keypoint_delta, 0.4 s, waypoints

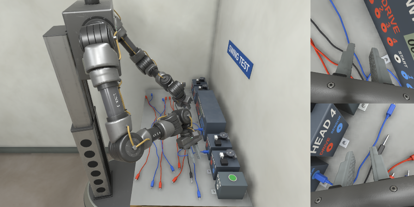R 168 722 612, 33 84 -43, -80 0 -60, 26. L 181 721 1027, 40 84 36, 77 -10 -62, 26. Base. Camera 1590, -2 56 83, 100 3 0

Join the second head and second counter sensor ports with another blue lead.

R529517452450496446432496489 L542516605439507554420500512 B500500500
